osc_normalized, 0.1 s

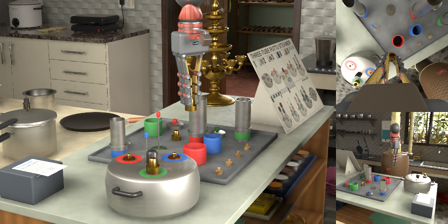R 558 224 212, 0 -1 -100, -49 -87 1, 16. Base. Camera -153 1505 571, 50 -82 -26, -85 -52 -1

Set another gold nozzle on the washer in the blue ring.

[-0.037, 0.143, -0.023, -0.001, -0.003, 0.052, 0.85, 0.000, 0.000, 0.000]
